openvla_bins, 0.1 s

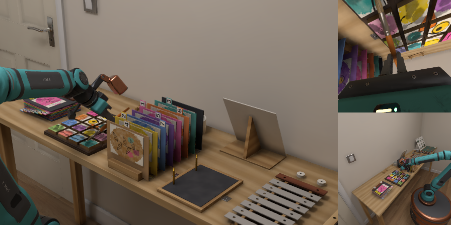R -209 24 1770, 49 54 68, -63 -31 71, 12. Camera 817, 0 -92 -40

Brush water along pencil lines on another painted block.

131 127 129 128 128 128 0
